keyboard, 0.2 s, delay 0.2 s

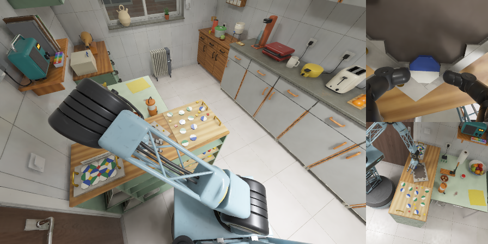R -280 870 433, -1 100 0, 100 1 5, 50, tips 0 -38 160, 30 122 159, 0 35 161, -30 122 160. Base. Camera 908, 0 79 62, 100 0 0

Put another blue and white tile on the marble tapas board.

> d37 r11 w11 q1 z2
